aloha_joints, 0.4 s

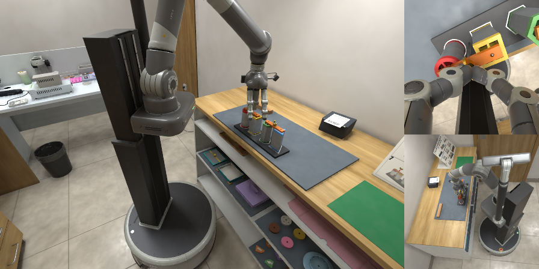R joints -78 21 -57 124 8 54 69, 431 193 154, 0 -2 -100, 24 -97 2, 0, tips 0 -10 173, 30 106 171, 0 7 175, -30 104 173. Torso joints 775. Base. Camera 406 -703 605, -20 79 -58, 97 23 -2
[-1.369, 0.359, -0.989, 2.170, 0.141, 0.945, 1.209, 0.00, 0.000, -0.010, 0.173, 0.030, 0.106, 0.171, 0.000, 0.007, 0.175, -0.030, 0.104, 0.173, 0.775, 0.000, 0.000, 0.000]

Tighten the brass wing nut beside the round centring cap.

[-1.507, 0.482, -1.176, 2.163, 0.287, 1.028, 1.721, 0.00, 0.000, 0.004, 0.167, 0.030, 0.097, 0.175, 0.000, -0.016, 0.162, -0.030, 0.108, 0.170, 0.775, 0.000, 0.000, 0.000]
